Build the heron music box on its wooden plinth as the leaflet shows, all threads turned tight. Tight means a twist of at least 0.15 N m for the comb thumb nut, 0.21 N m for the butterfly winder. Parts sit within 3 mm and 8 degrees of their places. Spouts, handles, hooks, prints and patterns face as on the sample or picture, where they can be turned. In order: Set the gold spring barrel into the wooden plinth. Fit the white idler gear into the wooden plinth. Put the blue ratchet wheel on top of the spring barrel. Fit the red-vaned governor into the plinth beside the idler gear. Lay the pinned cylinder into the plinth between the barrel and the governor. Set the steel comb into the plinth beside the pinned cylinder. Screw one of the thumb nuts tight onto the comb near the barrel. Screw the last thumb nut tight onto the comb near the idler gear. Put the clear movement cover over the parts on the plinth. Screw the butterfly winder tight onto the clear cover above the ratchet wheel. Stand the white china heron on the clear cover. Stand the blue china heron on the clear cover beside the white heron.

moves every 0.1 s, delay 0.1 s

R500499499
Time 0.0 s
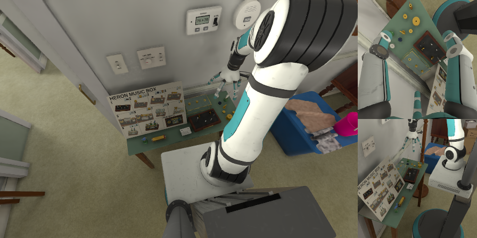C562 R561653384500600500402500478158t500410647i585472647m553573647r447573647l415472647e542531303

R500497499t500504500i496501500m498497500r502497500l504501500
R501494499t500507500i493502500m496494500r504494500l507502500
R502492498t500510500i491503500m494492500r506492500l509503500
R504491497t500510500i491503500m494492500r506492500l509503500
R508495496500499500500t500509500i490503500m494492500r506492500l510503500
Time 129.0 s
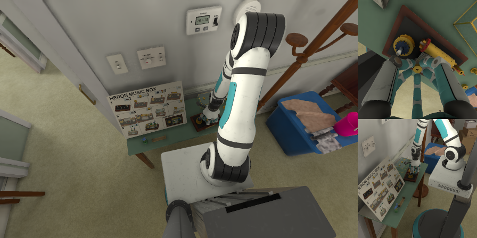C562 R546709361500600500599500515026t500479646i520493647m512518646r488517646l480494646e542549332

R501500499500447500500
R501500499500447500500
R500499499500447500500
R500499499500447500500
R500499499500447500500
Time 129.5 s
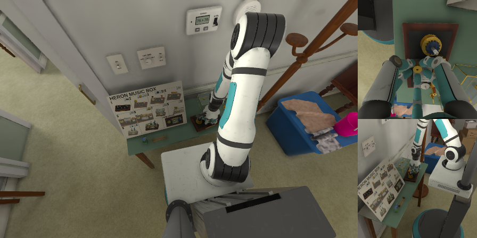C562 R546709361500600500541500591026t500479646i520493647m513518646r488517646l480494646e542549332

R500499500500447500500
R501499500500447500500
R501500499500447500500
R500500499500447500500
R500499499500447500500
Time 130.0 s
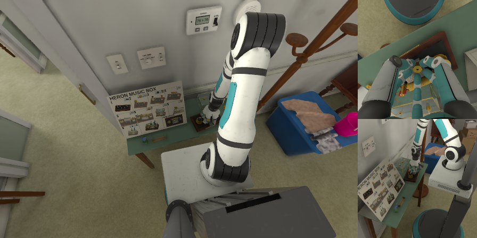C562 R546709361500600500446500584026t500479646i520494647m513518646r488517646l480494646e542549332

R500499499500447500500
R501499499500447500500
R501499499500447500500
R501499500500447500500
R500500499500447500500
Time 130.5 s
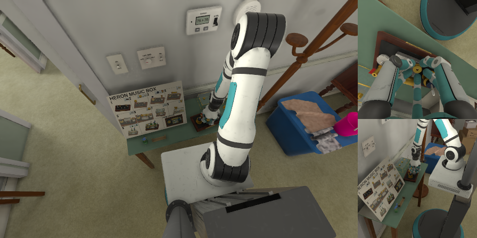C562 R546709361500600500400500501026t500479646i520494647m513518646r488517646l480494646e542549332

R500500499500447500500
R500499499501447500500
R500499500501447500500
R501500499500453500500t500501500i498501500m499499500r501499500l502500500
R501501499500473500500t500504500i495501500m498496500r502497500l504501500
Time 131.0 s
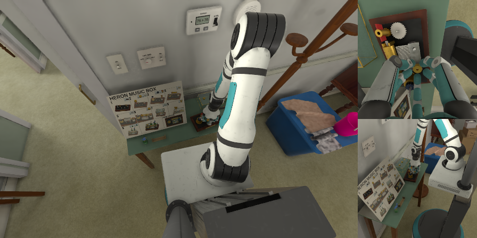C562 R546709361500600500445500417026t500479646i520494647m513518646r488517646l480494646e542549332

R500501499500491500500
R500501499t500504501i497501500m498496500r502497500l503501500
R500501499500507500500t500502499i495502498m497497498r503496498l504501498
R501500499500527500500i495502497
R501500499500545500500m498498498l504501498
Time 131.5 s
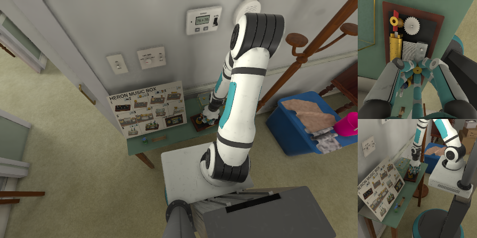C562 R546710361500600500463500407019t500483647i516494647m511514646r490514646l484495646e542550333

R500500499500552500500t500502499
R500499499500553500500
R500499499500553500500
R501499499500553500500
R501499499500553500500
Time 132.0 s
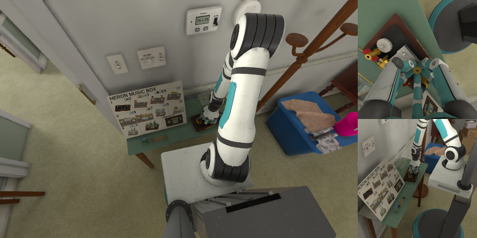C562 R546710361500600500407500463018t500483646i516494646m510514646r490514646l484495646e542550333

R500499500500554500500r502496498
R500500500500554500500l504501498
R501499499500553500500
R501499499500553500500
R500499499500553500500
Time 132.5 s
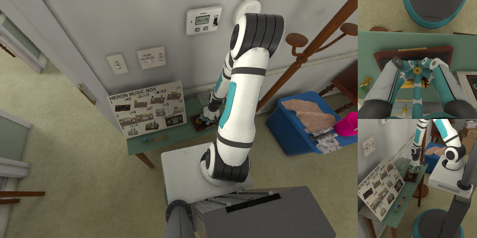C562 R546710361500600500425500566018t500483646i516494646m510514646r490514646l484495646e542550333

R500499499500553500500
R501499499500553500500
R501499499500553500500
R500499500501553500500
R500499500501553500500
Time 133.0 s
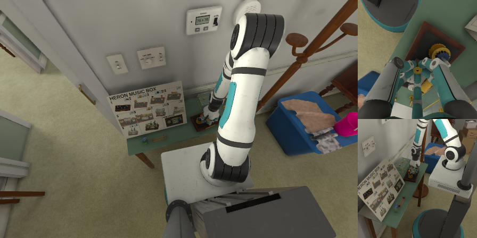C562 R546710361500600500514500599018t500483646i516494646m511514646r490514646l484495646e542550333

R501499499500553500500
R501499499500553500500
R500499499500553500500
R500499499500553500500r501496498
R501499499500553500500
